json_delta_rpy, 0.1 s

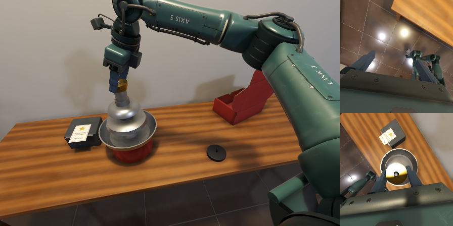R 546 -62 298, 21 29 -93, 81 -58 0, 52. L 342 471 269, 0 0 -100, 0 -100 0, 110. Base. Head -24 39. Camera 108 -35 515, 71 -32 -63, -41 -91 0

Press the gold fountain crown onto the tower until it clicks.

{"right": {"position": {"x": -0.2, "y": 0.2, "z": -4.7}, "grip": 0.38}}
